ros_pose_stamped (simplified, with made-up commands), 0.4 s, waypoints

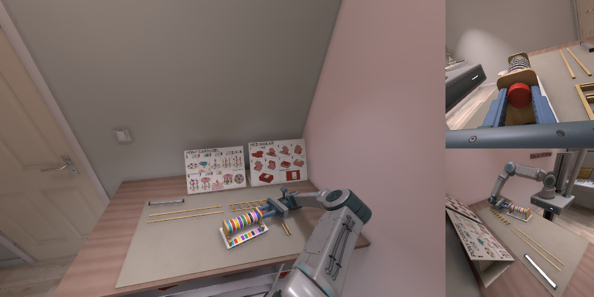R 455 -147 82, -22 98 0, 96 21 -20, 32. Base. Camera 13 134 739, 85 -16 -50, -18 -98 0
pose: {position: {x: 0.4547, y: -0.1471, z: 0.0822}, orientation: {x: -0.496, y: -0.505, z: -0.383, w: 0.593}}
gripper: {position: 0.0320}
base: {forward: 0.0000, left: 0.0000, turn_left: 0.000}

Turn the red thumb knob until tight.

pose: {position: {x: 0.4547, y: -0.1462, z: 0.0833}, orientation: {x: -0.661, y: -0.256, z: -0.104, w: 0.698}}
gripper: {position: 0.0299}
